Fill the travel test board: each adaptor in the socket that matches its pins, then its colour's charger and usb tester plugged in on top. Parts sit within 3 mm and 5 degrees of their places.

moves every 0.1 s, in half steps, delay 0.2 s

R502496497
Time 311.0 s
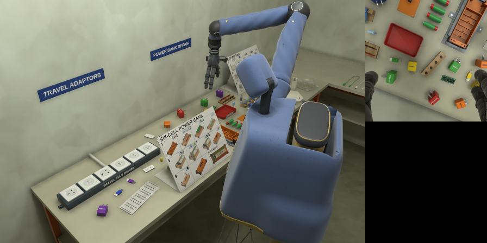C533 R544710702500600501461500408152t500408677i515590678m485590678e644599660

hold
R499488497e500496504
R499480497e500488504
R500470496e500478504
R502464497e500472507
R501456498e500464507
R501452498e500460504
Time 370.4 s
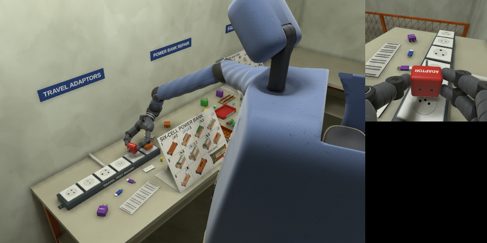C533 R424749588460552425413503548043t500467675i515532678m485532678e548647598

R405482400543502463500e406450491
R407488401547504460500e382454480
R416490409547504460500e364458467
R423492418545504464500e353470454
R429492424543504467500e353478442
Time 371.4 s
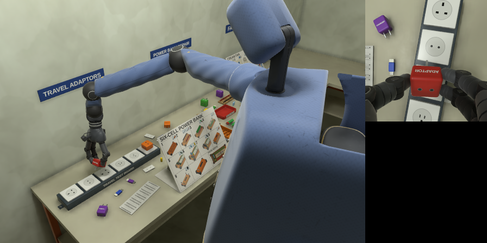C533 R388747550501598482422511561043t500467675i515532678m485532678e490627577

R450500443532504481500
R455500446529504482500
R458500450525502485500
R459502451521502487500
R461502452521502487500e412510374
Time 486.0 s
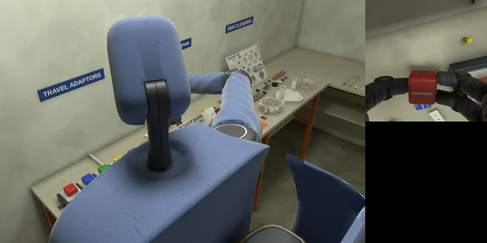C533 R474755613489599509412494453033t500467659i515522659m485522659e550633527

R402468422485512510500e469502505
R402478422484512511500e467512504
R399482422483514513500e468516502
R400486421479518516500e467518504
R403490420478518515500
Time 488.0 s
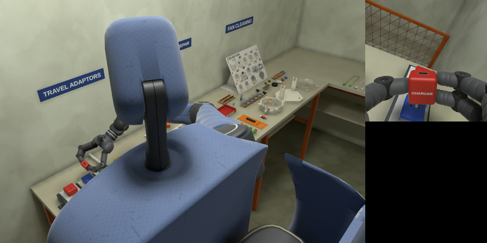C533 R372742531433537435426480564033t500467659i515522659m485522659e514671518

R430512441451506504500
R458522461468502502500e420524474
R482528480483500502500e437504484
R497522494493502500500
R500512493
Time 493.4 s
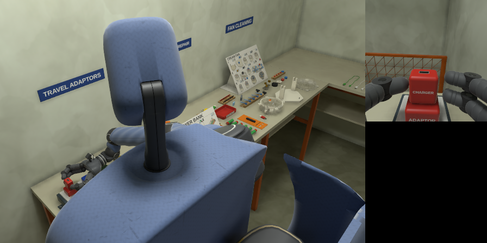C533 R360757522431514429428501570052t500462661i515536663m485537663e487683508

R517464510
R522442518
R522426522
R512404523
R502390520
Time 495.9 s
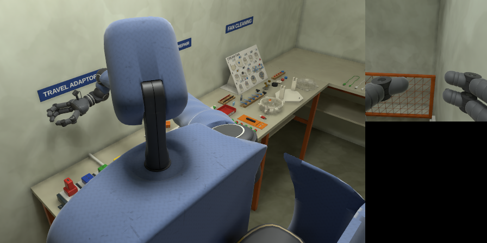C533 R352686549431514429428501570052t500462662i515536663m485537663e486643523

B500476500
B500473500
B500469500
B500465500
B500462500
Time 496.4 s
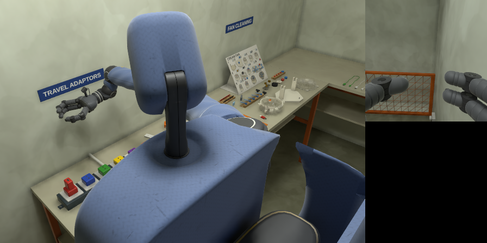C533 R363686560431514429428501570052t500462662i515536663m485537663e495643532

B500460500
B500457500
B500454500
B500452500
B500451500
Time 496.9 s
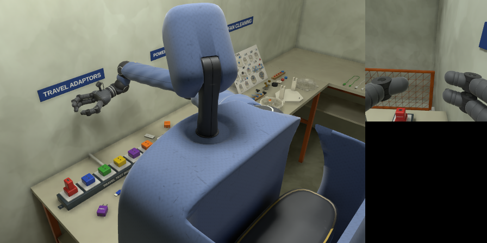C533 R378686576431514429428501570052t500462662i515536663m485537663e510643548

B500449500
B500449500
B500448500
B500449500
B500449500
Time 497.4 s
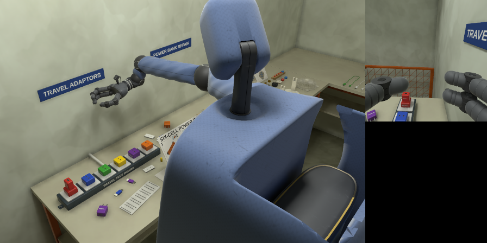C533 R397686595431514429428501570052t500462662i515536663m485537663e528643567

B499449500
B499451500
B500452500
B500454500
B500455500
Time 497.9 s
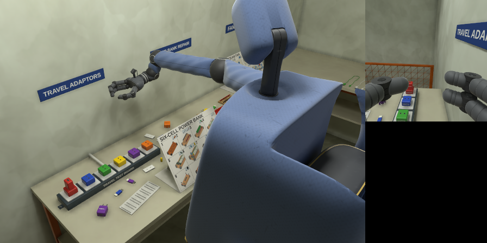C533 R415685614431514429428501570052t500462662i515536663m485537663e546643585

B500458500
B500460500
B500464500
B500468500
B500471500
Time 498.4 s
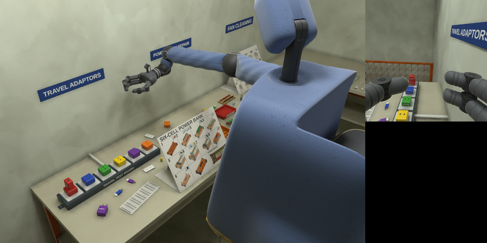C533 R430686629431514429428501570052t500462662i515536663m485537663e561643601

B500475500
B500479500
B500483500
B500487500
B500492500
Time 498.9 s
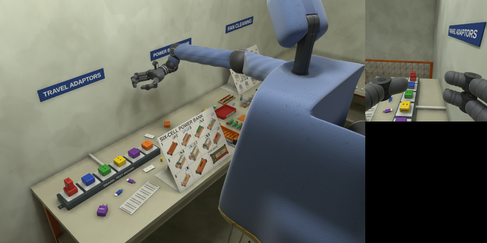C533 R438686637431514429428501570052t500462662i515536663m485537663e570643610

B500496500
hold
hold
hold
hold
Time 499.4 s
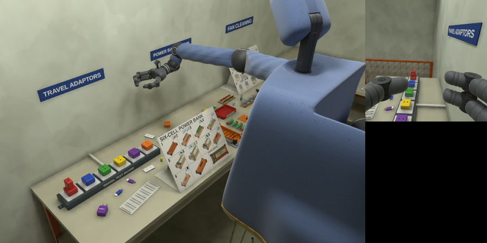C533 R439686638431514429428501570052t500462662i515536663m485537663e572643612

R523498504503500502500t500499502i500503504m500503504
R546502513508500502500t500493511i500507514m500507514
R573506526516498505500t500481515i500518515m500518515
R590508532522496506500i500515510m500515510
R606510541530496508500
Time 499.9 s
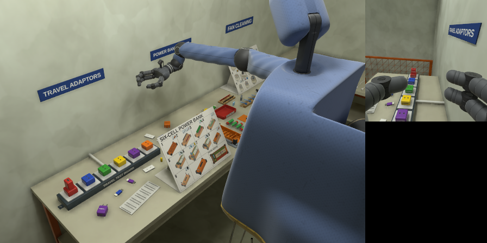C533 R449687644431518429428493569076t500450674i515549677m485549677e579642614

R612512542535494511500
R615514544540492512500
R615512544542490511500i500501500
R615512544545488510500
R617512545548484512500
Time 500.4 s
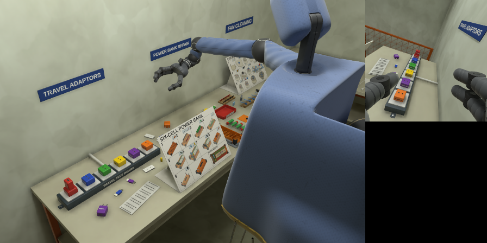C533 R476691656433532433426467559089t500443677i515555678m485555678e601631619

R614512546548482512500
R613512545550480510500
R613512545552478510500
R613510545553474508500
R613510545553472508500
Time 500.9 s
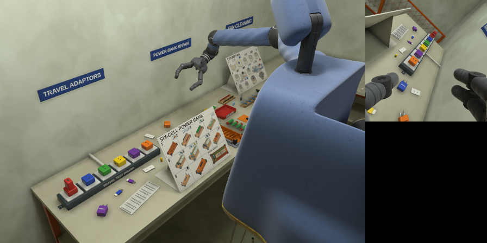C533 R509696672438554443426436520089t500443677i515555678m485555678e619613620

R611510544552470507500
R614512546553466505500
R610512546551464504500e498466496
R610510546550462502500e494482499
R610514546548460501500e495496501
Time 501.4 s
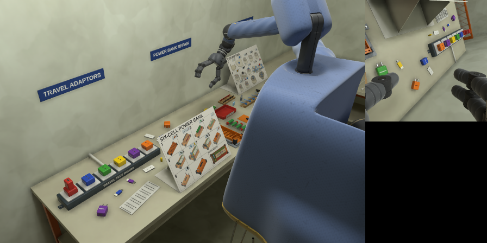C533 R536700684447571454432432473089t500443677i515555678m485555678e629598618

R608512545548458498500e495504501
R610514546546456497500e498514503
R609514543542456495500e498522503
R609518543539456493500e502518504
R607522542538454490500e501518503
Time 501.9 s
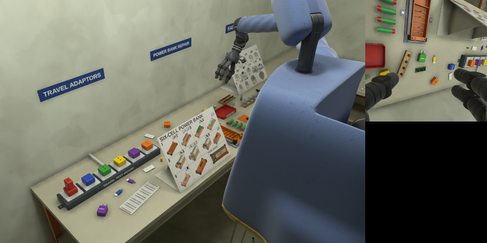C533 R566705699460587471453453425090t500443677i515555678m485555678e636598617

R607528542537454489500e501526503
R601544541535456488500e503538502
R596560538533456487500e506546501
R586578532529456487500e506560506
R574592527527458486500e502572504
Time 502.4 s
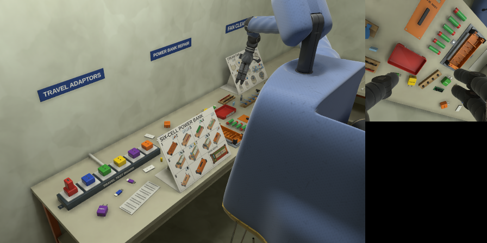C533 R594716712476596488487484402090t500443677i515555678m485555678e643603616

R563604523525462485500
R553610520522464485500
R548614517520466486500
R545612515519468488500
R537602512516474489500e476570502
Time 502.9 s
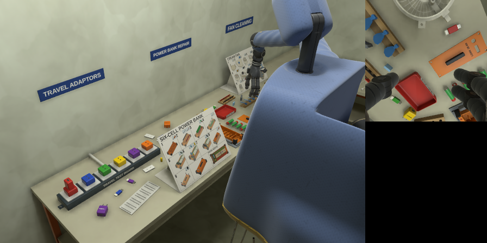C533 R611744720490599501522504403090t500443677i515555678m485555678e645617617

R530590508512480491500e470574503
R515570502507488495500
R508550498
R500526493504500498500
R499510495503500499500
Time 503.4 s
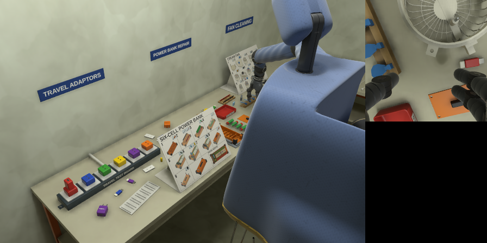C533 R618765723495600508538509408090t500443677i515555678m485555678e642629617

R499502495
hold
hold
hold
hold
R510490478498500499500
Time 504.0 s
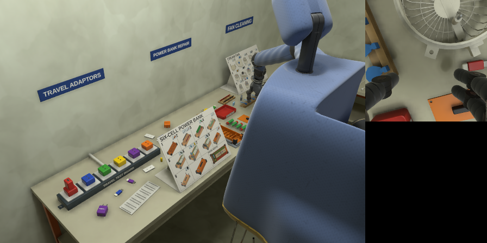C533 R618767723496599509538510408090t500443677i515555678m485555678e642631616

R522484462495502497500
R539476442489506496500
R546472430482508494500e519502495
R552476419477508491500
R549486420477508491500
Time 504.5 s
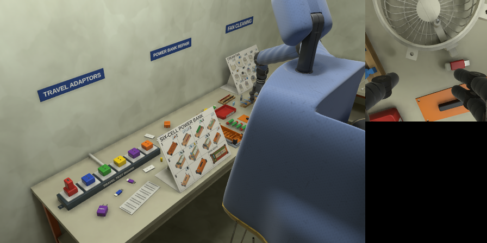C533 R626763711500600501535501406090t500443677i515555678m485555678e652627614

R535504444482506494500
R517522471490504497500
R504524486
R501514491
R501502494498500499500
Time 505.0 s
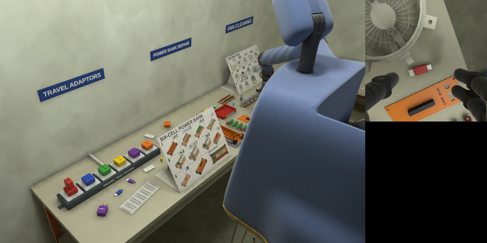C533 R633767702503600491531490405090t500443677i515555678m485555678e654628614

hold
hold
hold
hold
hold
hold
